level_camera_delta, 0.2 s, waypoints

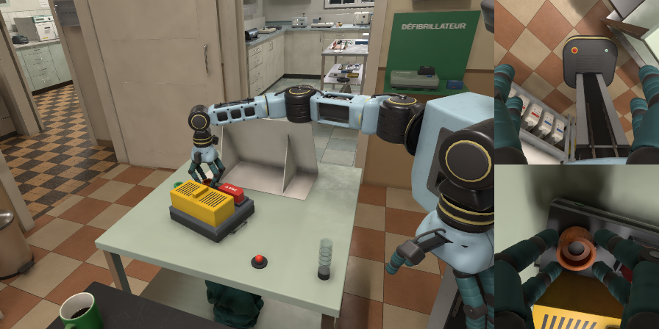R -160 545 920, 0 100 0, 93 0 -36, 32, tips 19 -24 132, 19 24 131, -19 24 131, -19 -24 131. L 248 384 307, 0 100 0, -39 0 92, 112, tips 19 66 131, 19 -66 131, -19 -66 131, -19 66 131. Base. Camera 632, -2 47 88, 100 5 0

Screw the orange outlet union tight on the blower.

R500501500500494500499i500499500m500500500r500500500 L500500500500500500500 B500500500
